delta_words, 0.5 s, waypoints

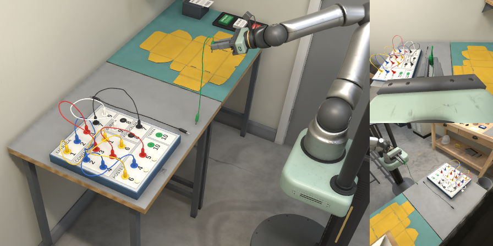R 163 932 1471, -87 40 27, 29 0 96, 11. Camera 1284, 4 67 74, 100 -6 0

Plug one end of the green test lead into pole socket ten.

R right 3 down 2 away 51 tipaway 0 close 11
